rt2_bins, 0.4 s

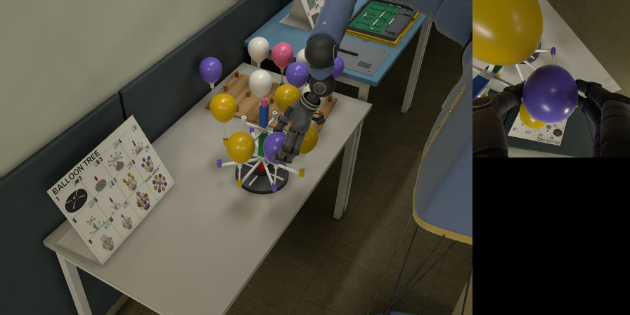R 601 -106 1016, 40 19 -90, -48 88 -3, 84, tips 0 -56 176, 15 51 178, -15 51 178. Base. Camera 218 1142 2138, 29 -69 -67, -92 -39 -1

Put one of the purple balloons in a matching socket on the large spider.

0 128 127 123 128 128 128 139 128 128 128 128 128 128 128 128 128 128 128 128
